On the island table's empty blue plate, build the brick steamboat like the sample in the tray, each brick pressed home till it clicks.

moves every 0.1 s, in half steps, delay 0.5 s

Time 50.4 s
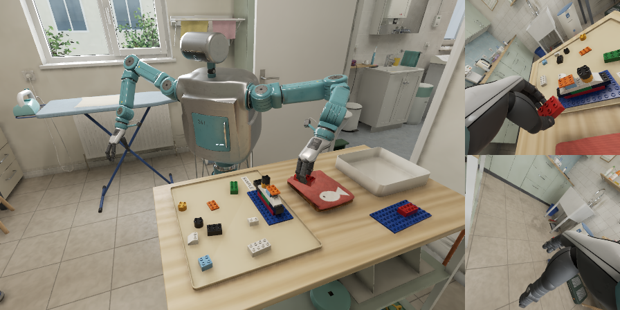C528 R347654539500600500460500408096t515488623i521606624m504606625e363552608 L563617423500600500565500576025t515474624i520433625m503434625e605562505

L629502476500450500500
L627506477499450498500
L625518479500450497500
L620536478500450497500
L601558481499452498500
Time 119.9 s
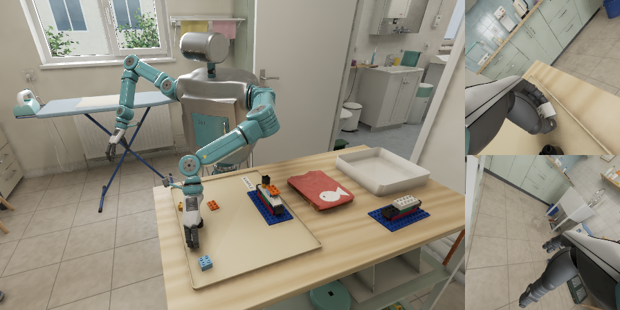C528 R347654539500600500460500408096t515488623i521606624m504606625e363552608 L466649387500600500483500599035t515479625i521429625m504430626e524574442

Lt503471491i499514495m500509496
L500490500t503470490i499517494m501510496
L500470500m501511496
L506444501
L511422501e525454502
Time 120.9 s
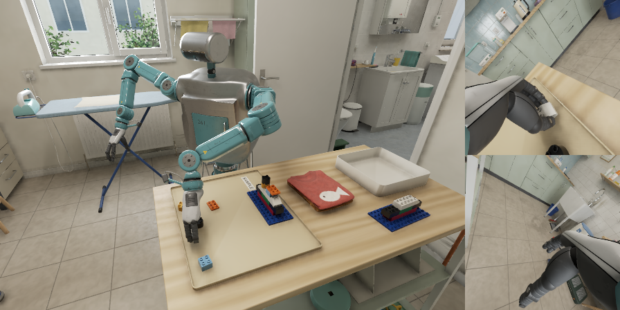C528 R347654539500600500460500408096t515488623i521606624m504606625e363552608 L467643387500600500483500599025t516475624i521434625m504434625e526571442

L632490518e616498536
L635498518502496499500e617508546
L635500518500494500500e612514553
L632502518500494500500
L632500518502494499500
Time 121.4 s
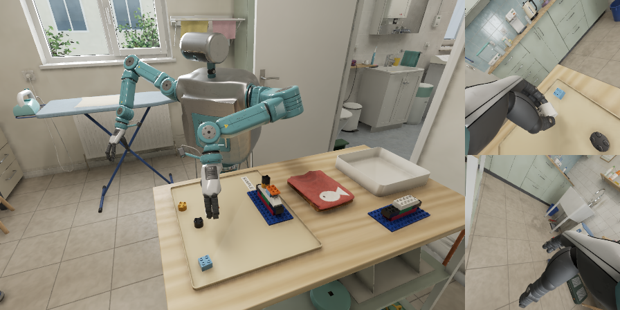C528 R347654539500600500460500408096t515488623i521606624m504606625e363552608 L485622390500600500481500598025t516475624i521434625m504434625e546559445

L635500518502494499500
L635500518
L633500519500496500500t501472491
L632500518502494499500
L633500516500494497500
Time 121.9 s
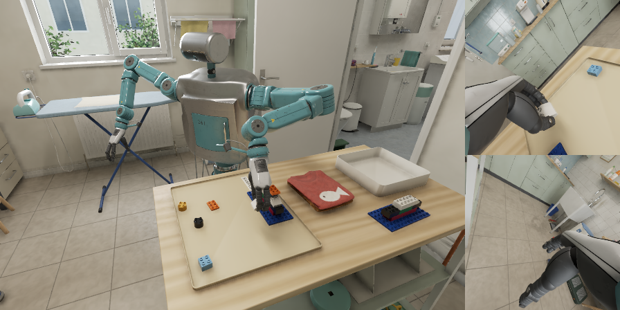C528 R347654539500600500460500408096t515488623i521606624m504606625e363552609 L520621394499600499476500597025t516475624i521434625m504434625e576561458

L633500516499494498500
L635502518500494500500e525550568
L633502519
L632500518500496500500
L632500518500494497500
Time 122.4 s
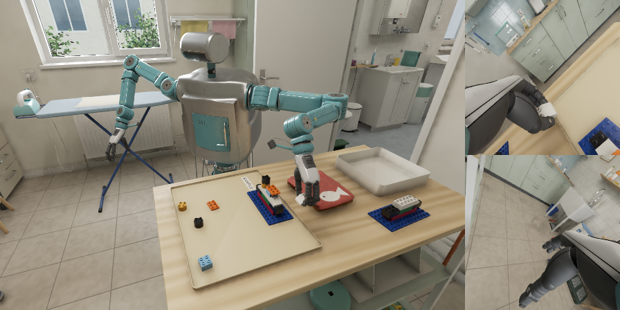C528 R347654539500600500460500408096t515488623i521606624m504606625e363552609 L555621399499600500472500596025t515475624i521434625m504434625e597574479

L632502518500494497500e504522530
L632506518e502516522
L626514517500496500500e501512510
L615526516500494500500e500506503
L590538511
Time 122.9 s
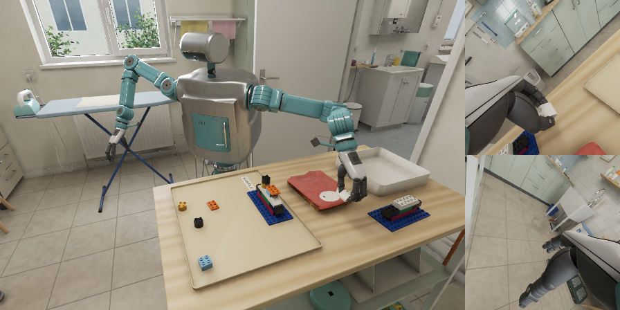C528 R347654539500600500460500408096t515488623i521606624m504606625e363552608 L591621404499600500468500595025t515475624i521434625m504434625e603585496

L563550507
L535552505
L515546503
L503530500
L500514500
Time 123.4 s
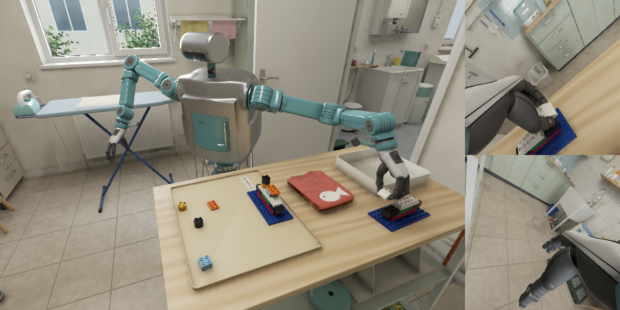C528 R347654539500600500460500408096t515488623i521606624m504606625e363552608 L624624409499600500464499593025t515475624i521434625m504434625e604589501

hold
hold
hold
L501500502499500498500
L503502503
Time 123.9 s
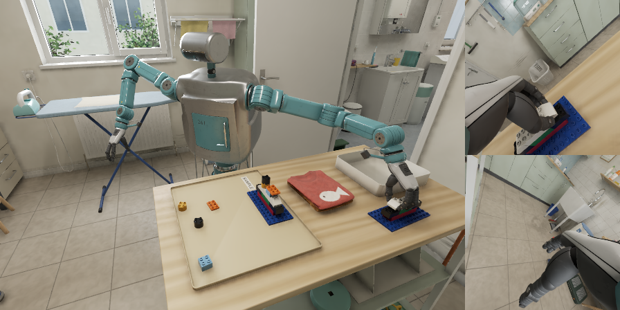C528 R347654539500600500460500408096t515488623i521606624m504606625e363552608 L633635410499600500463500593025t515475624i521434625m504434625e604590501

L501504504498502501500
L501506504498502501500
L501506502
L500506500
L500506500t503472490
L500506500
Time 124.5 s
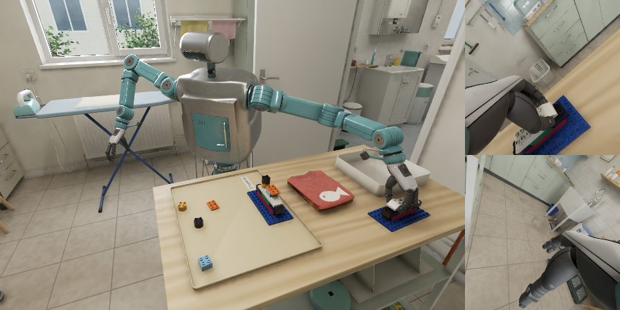C528 R347654539500600500460500408096t515488623i521606624m504606625e363552608 L634636410500600499463501593025t515475624i521434625m504434625e604590502

L500510500
L500512500
L502516499504500502500
L502520499
L502522499507500502500
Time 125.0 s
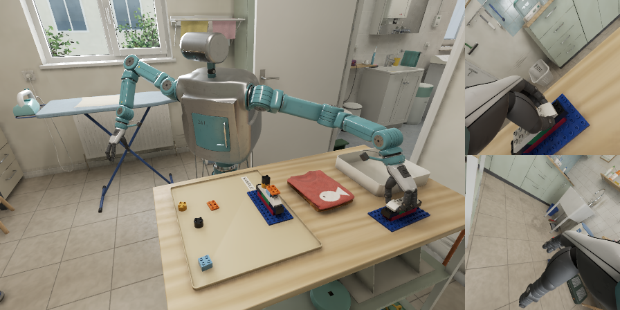C528 R347654539500600500460500408096t515488623i521606624m504606625e363552608 L634637410500600499464501593025t515475624i521434625m504434625e604591502

L503522500507500502500
L501522502500500500500e498512504
L501520504493500498500e499522521
L501510504e502512514
L500502503503500500500e500502503
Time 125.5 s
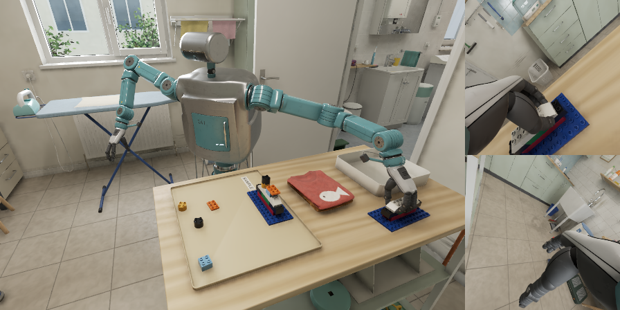C528 R347655539500600500460500408096t515488623i521606624m504606625e363552608 L634639410499600500464500593025t515475624i520435625m504435625e604590501

hold
L500502500
hold
hold
L501502502t502478494i500513496m500508497
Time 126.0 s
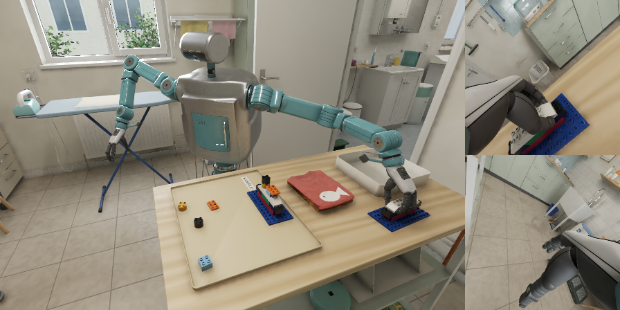C528 R347655539500600500460500408096t515488623i521606624m504606625e363552608 L634639410500600498464502593025t515475624i520435625m504435625e604592502

L501500502497500500500t501492499i500504499m500503499
Lt500501500i500499500m500499500
Lt500501500i500499500m500499500
Lt500501500i500498500m500498500
Lt500502500i500498500m500498500
Lt500505500i500494500m500493500
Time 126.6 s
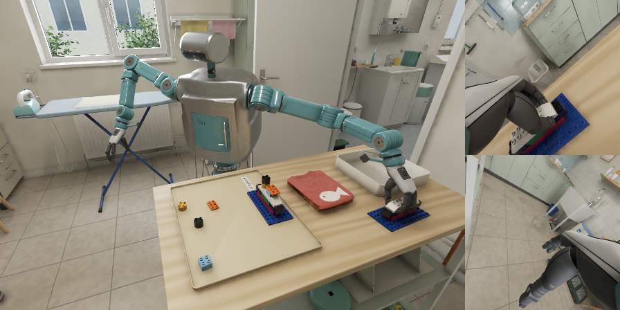C528 R347654539500600500460500408096t515488623i521606624m504606625e363552609 L634639410499600499465500593026t515476624i521435625m504435625e603592502

Lt500510500i500489500m500488500
Lt500508500i500490500m500489500
Lt500504500
L500496500t500495500i500501500m500502500
L498478501t500489499i500506500m500505499
L493458501t500496500i500502500m500503500
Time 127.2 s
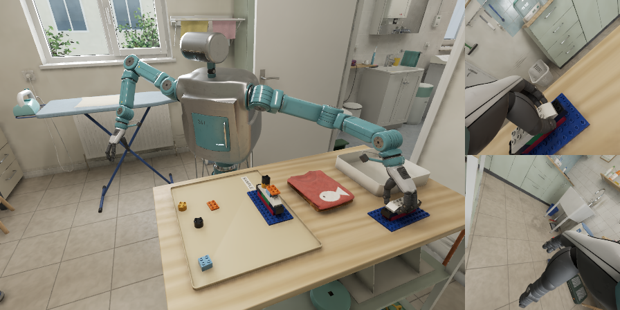C528 R347654539500600500460500408096t515488623i521606624m504606625e363552608 L634639410500600498464501593037t515481624i521429625m504429625e604592502

L477438501t500495500i500502500m500502500
L453430503502502499500t500502500
L420440507502506499500t500502500e503500513
L391456510500508500500e501510517
L376476510500508500500e500512516
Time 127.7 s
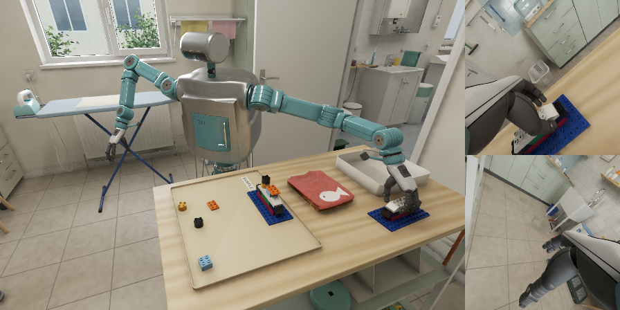C528 R347654539500600500460500408096t515488623i521606624m504606625e363552608 L634636411499600498464501593040t515480624i521425625m504424625e604592503

L368490511501510502500e499506506
L366498510501510502500e500496497
L366500510501510502500e501492492
L366502510501510502500e498488476
L366502510501510502500e497482466
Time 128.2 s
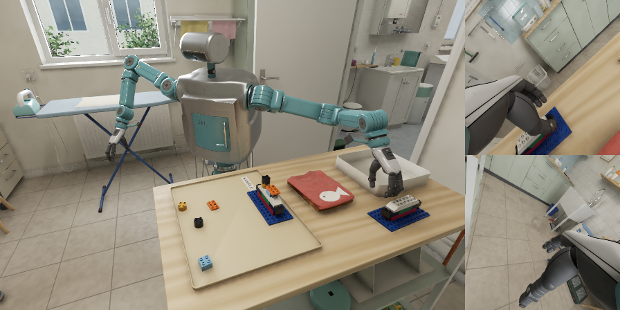C528 R347654539500600500460500408096t515488623i521606624m504606625e363552608 L614621412500600498468502595041t515481624i521425625m504425625e604591506

L367500509501510502500e494474453
L367500509501512502500e490464441
L367500509501510502500e484458430
L367500512501510502500
L368498511500510503500
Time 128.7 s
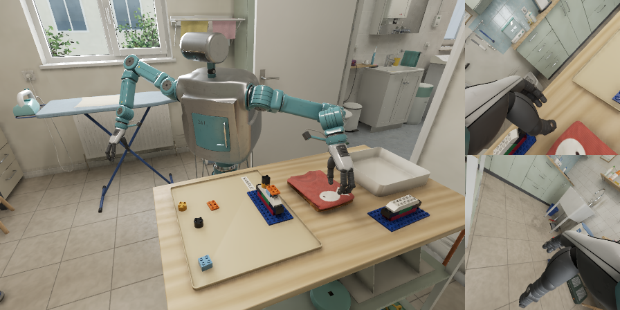C528 R347654539500600500460500408096t515488623i521606624m504606625e363552608 L579621415501600499476501597041t515481624i521425625m504425625e604590505

L367502512501510502500
L366502510501510502500
L366500510501510502500
L367498509500510500500
L367498509500510500500e394442417
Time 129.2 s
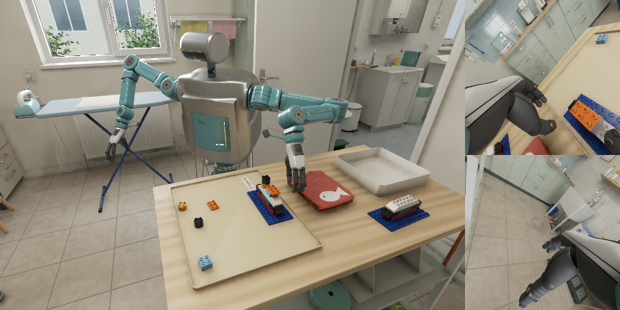C528 R347654539500600500460500408096t515488623i521606624m504606625e363552608 L544620418500600499486501599041t515481624i521425625m504425625e601580488

L368500511500510503500e386450429
L368498511500510503500
L367500512500510500500
L366502510500510500500e370482460
L367510509500510500500e372492471
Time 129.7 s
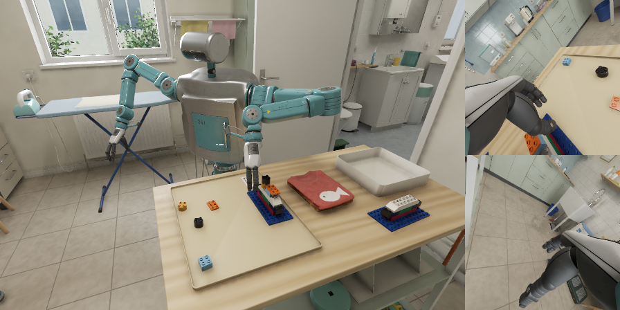C528 R347654539500600500460500408096t515488623i521606624m504606625e363552608 L509621421501600500494500600041t515481624i521425625m504425625e582563462

L374522511501510502500e380506481
L391542510500510503500e396520488
L414558506498508501500
L446566504
L473566502
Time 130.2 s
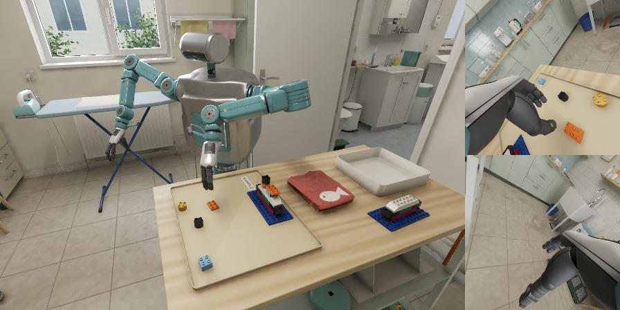C528 R347654539500600500460500408096t515488623i521606624m504606625e363552608 L474621423501600500503500600041t515481624i521425625m504425625e549554447

L492554499
L497538500
L500518500
L501506502500502500500
L502500499
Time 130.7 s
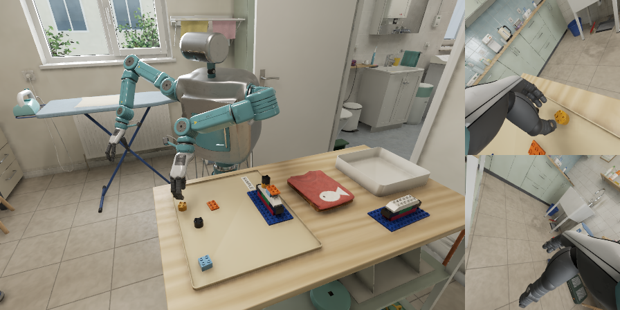C528 R347654539500600500460500408096t515488623i521606624m504606625e363552608 L451634425501600500509500600041t515481624i521425625m504425625e523560444

L502500499
hold
hold
L501514502
L501526502
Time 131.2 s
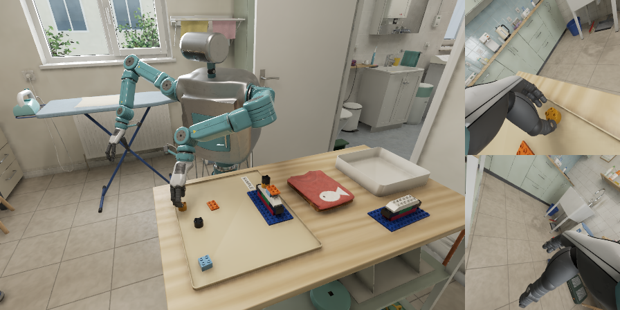C528 R347654539500600500460500408096t515488623i521606624m504606625e363552608 L451641425500600500510500600041t515481624i521425625m504425625e521566443

L500530503
L500524503e493508501
L501514507
L502504512
L502504514
L500504513
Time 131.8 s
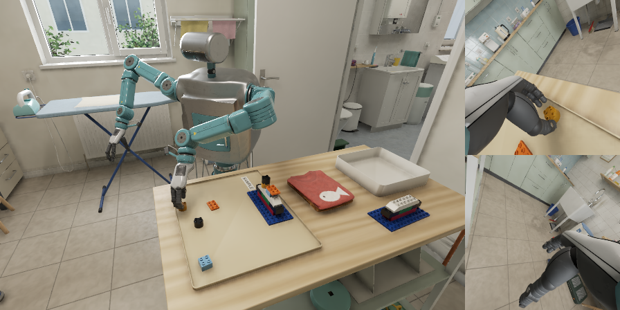C528 R347654539500600500460500408096t515488623i521606624m504606625e363552608 L451644425500600500510500600041t515481624i521425625m504425625e521567443

hold
L500500503
hold
hold
hold
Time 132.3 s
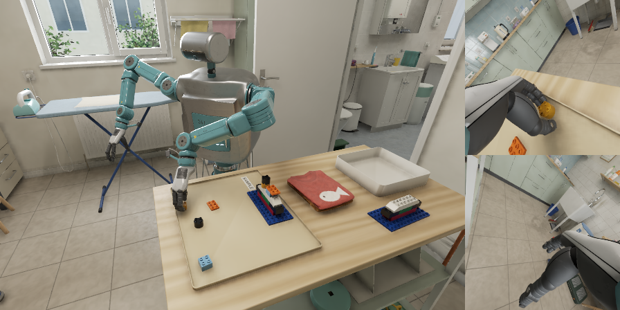C528 R347654539500600500460500408096t515488623i521606624m504606625e363552608 L451647428500600500510500600041t515481624i521425625m504425625e520569443

L500502500t500496500i500504500m500505500
L500506500
Lt500496500i500504500m500505500
Lt500496500i500504500m500505500
Li500504500m500505500
Lt500497500i500504500m500505500
Lt500501500i500504500m500505500
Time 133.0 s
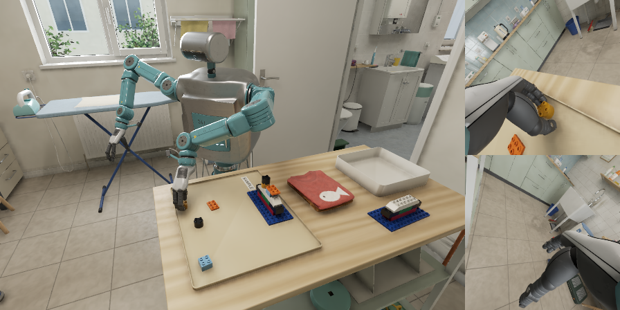C528 R347654539500600500460500408096t515488623i521606624m504606625e363552608 L451647429500600500510500600039t515481624i521426625m504426625e520569443

Li500499500m500501500
Lt501489498i500505499m500503499
L500490500t502477494i500512496m500505497
L500472500m500506497
L504450499t501480494i499513496m501508497
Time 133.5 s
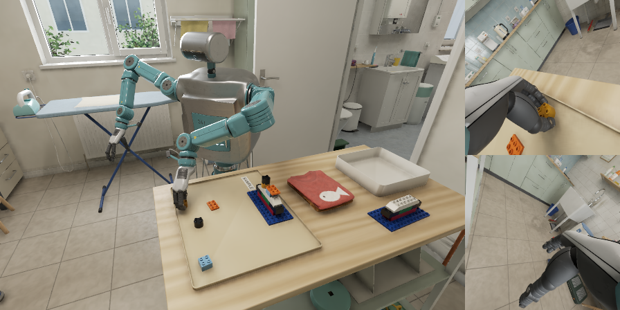C528 R347654539500600500460500408096t515488623i521606624m504606625e363552608 L451648429500600500510500600028t515476624i521432625m504434626e519569443

L510428499500498500500e523456502
L526414497500496500500e535444505
L550408495500494500500t501480494m500508497e556442508
L579418494500492500500t502478494i500514496m500509497e581452510
L603440492500490500500t502475492i500516495m500510496e607470513
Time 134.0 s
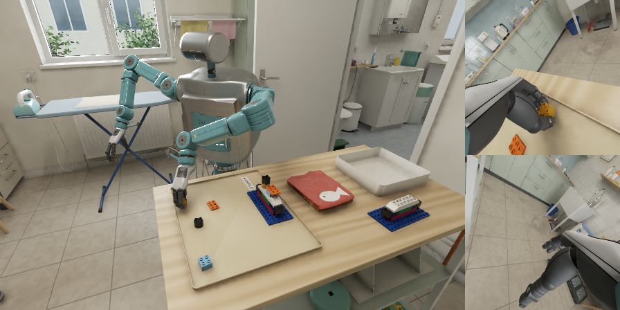C528 R347654539500600500460500408096t515488623i521606624m504606625e363552608 L451646429500600500510500600024t516474624i521434625m504435625e520568443

L619466490502490499500t502473490i500518494e616486518
L625486487502490499500m501510496e620502528
L626496489502490499500e623512535
L626500489500490500500t502473491i498517494m501511496e621524545
L626500489500490500500e618528558
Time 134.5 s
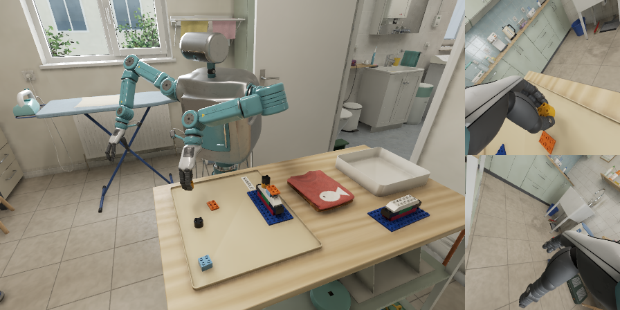C528 R347654539500600500460500408096t515488623i521606624m504606625e363552609 L461624428500600499506501600024t515474624i521434625m504435625e533555444

L628500487502488499500
L628500487500488497500
L626500489499490498500
L627502490500490500500
L629500489502490499500
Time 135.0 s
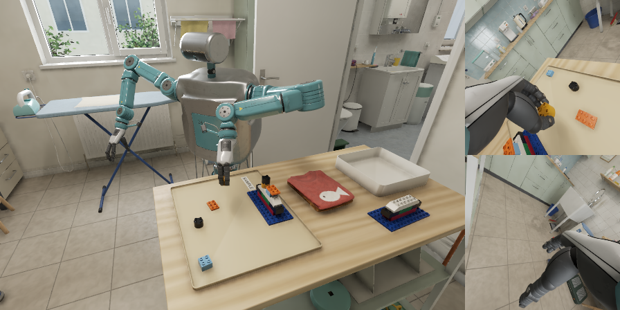C528 R347654539500600500460500408096t515488623i521606624m504606625e363552609 L494620425499600500497500600023t515473624i522435625m504435625e565556452

L628500487500490497500
L628500487499490498500
L627502490500488500500e528560583
L627500490500488500500e517556574
L626500489499490498500e509544560
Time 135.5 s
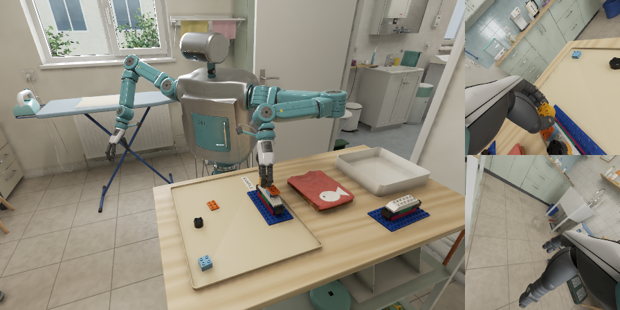C528 R347654539500600500460500408096t515488623i521606624m504606625e363552609 L527620422499600500487500599023t515474624i521435625m504435625e593570474

L626500489500490497500e507532552
L628502487500490497500e502524537
L628500487499490498500e502516530
L626500489500490500500e501510520
L626500489500490500500e501504510
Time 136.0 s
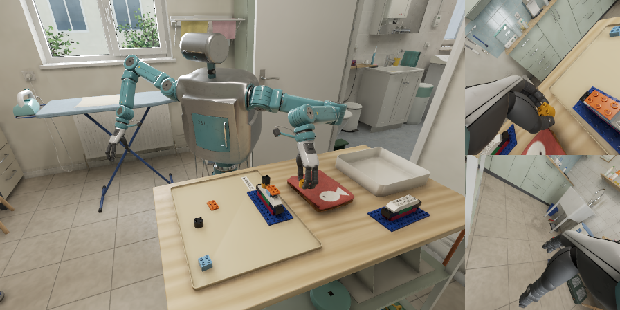C528 R347654539500600500460500408096t515488623i521606624m504606625e363552608 L561620419499600500478500597023t515474624i521435625m504435625e603587497

L625500487499490498500t503473491
L626502489499490498500e499498493
L619506490500490497500e499494483
L608512488500492497500e498492476
L589520491499494498500e499488483
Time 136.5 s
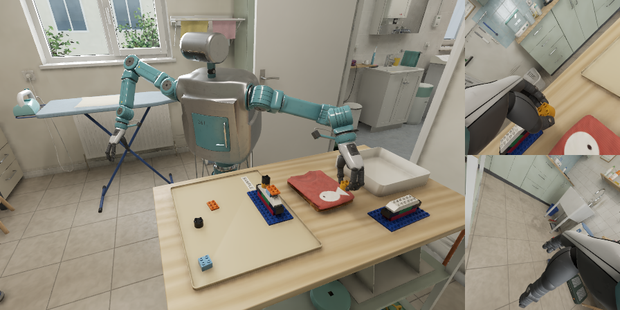C528 R347654539500600500460500408096t515488623i521606624m504606625e363552608 L595620416499600500469500595023t515474624i521435625m504435625e604593507

L569530492e499492483
L545536494
L522534495500500497500
L506524498
L500512500
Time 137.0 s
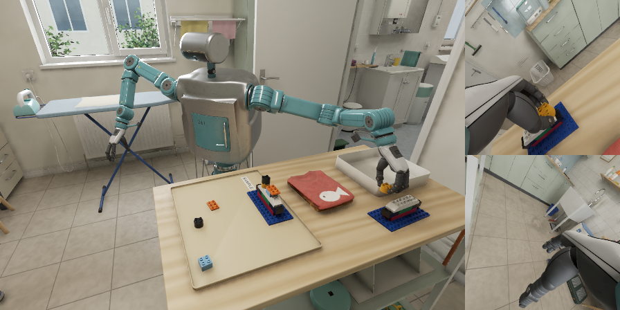C528 R347654539500600500460500408096t515488623i521606624m504606625e363552608 L626622413499600501461499592023t515474624i521435625m504435625e604591504

L500504500
L500500500
hold
hold
L498504501497500500500
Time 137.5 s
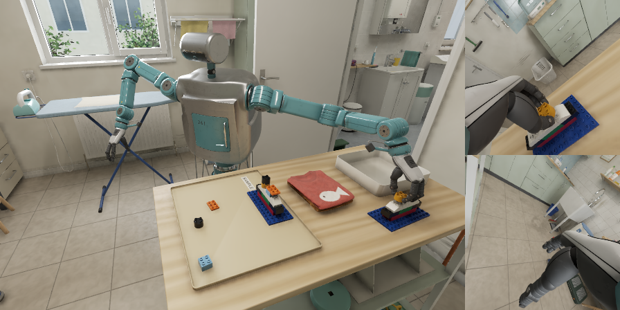C528 R347654539500600500460500408096t515488623i521606624m504606625e363552608 L637629412500600500460500592023t515474624i521435625m504435625e604590501

L498508501
L500510503
L500508500
L500506500
L500506500
L500510500
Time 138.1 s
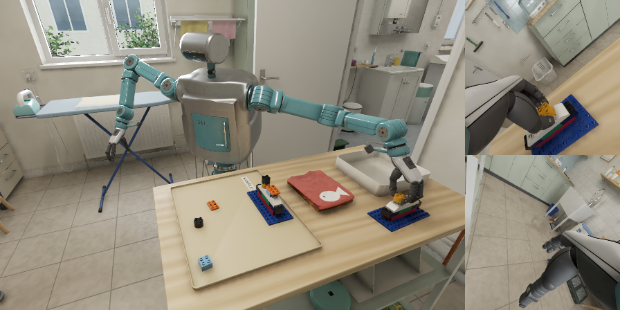C528 R347654539500600500460500408096t515488623i521606624m504606625e363552608 L637631412500600499460501592023t515474624i521435625m504435625e604591502

L500514500
L502516499503498503500
L502520499505498503500
L502520499507500505500
L502522499t504472490m500510496
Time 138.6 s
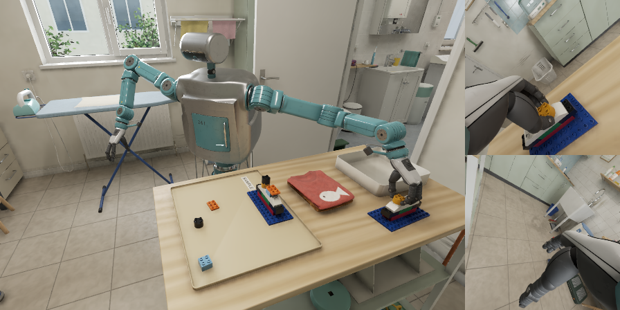C528 R347654539500600500460500408096t515488623i521606624m504606625e363552608 L637632412500600499460501592023t516474624i521435625m504435625e604591503

L501522502500500500500
L501520504495500497500t503472490
L501510504
L500502503502500499500
L500502500
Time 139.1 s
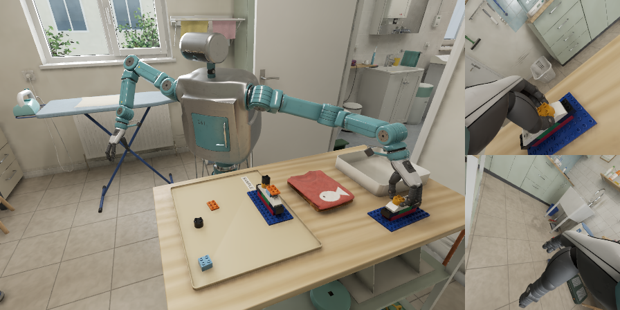C528 R347655539500600500460500408096t515488623i521606624m504606625e363552608 L637634412498600501460498592023t515474624i521436624m504436625e604590501

L500502500503500500500
hold
hold
Lt502479494i499513496m501507497
L501500502497500500500t500493498i500504499m500503499
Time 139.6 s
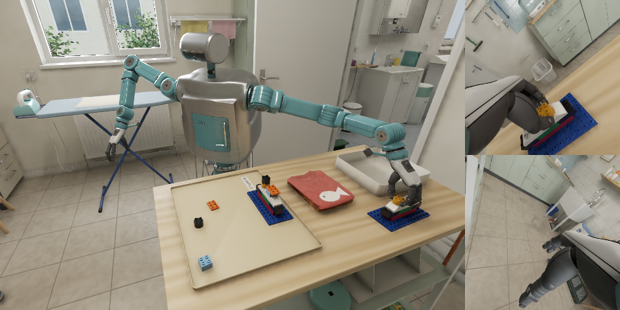C528 R347655539500600500460500408096t515488623i521606624m504606625e363552608 L637633412500600499460501592023t515474624i521435625m504436625e604591503

Lt500501500i500499500m500499500
Lt500501500i500499500m500499500
Lt500501500i500498500m500498500
Lt500502500i500498500m500498500
Lt500505500i500494500m500493500
Lt500510500i500489500m500488500
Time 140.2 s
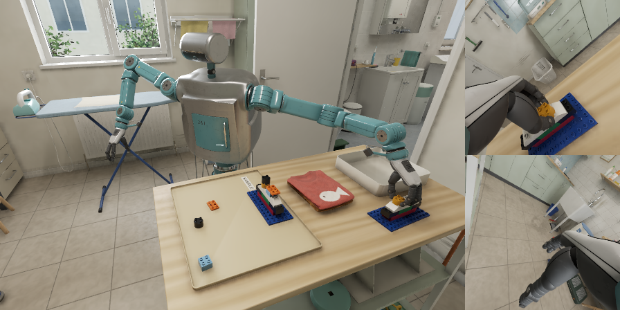C528 R347654539500600500460500408096t515488623i521606624m504606625e363552608 L637633412500600499460501592025t515475624i521434625m504435625e604591503

Lt500509500i500490500m500488500
Li500493500
L497496500
L493482498
L483466496
L456462487e499500496
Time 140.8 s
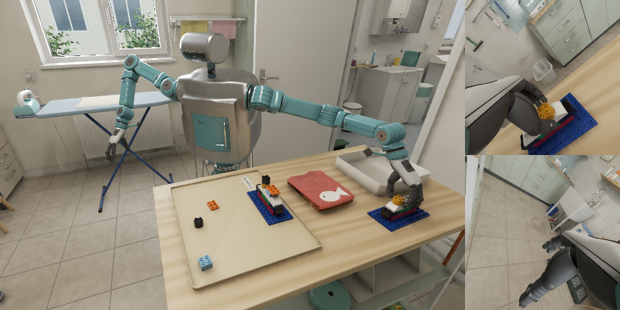C528 R347654539500600500460500408096t515488623i521606624m504606625e363552608 L637633412500600499460501592043t515483624i522425625m504425625e604591503

L427466478
L401478468500498500500
L382488465
L374494462
L371498461e493478457
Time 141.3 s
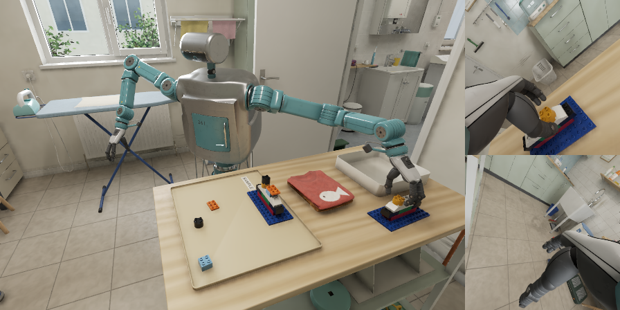C528 R347654539500600500460500408096t515488623i521606624m504606625e363552608 L634629412500600499460501592052t515487624i522420625m504419625e604591503

L371500461501498502500
L371500461
L371500461
L373500463
L373500463500498500500
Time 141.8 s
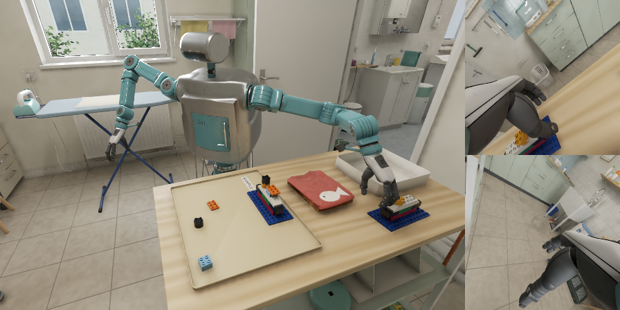C528 R347654539500600500460500408096t515488623i521606624m504606625e363552608 L606624403500600499459502591052t515487624i522420625m504419625e604588499

L371500461
L371500461
L371500461
L371500461501498502500
L371500461e400464424
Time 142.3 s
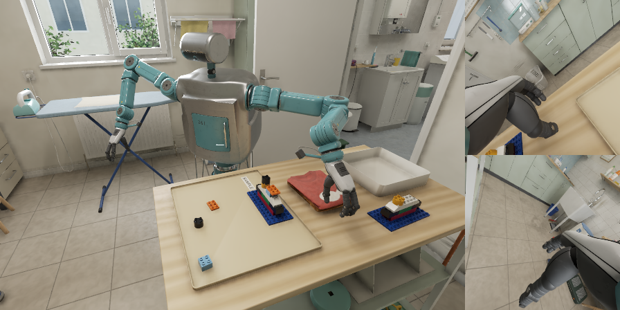C528 R347654539500600500460500408096t515488623i521606624m504606625e363552608 L572624393500600499458501591052t515487624i522420625m504419625e598577482

L371500461
L371498461
L371500461
L371500461498498501500
L373504463e368508467
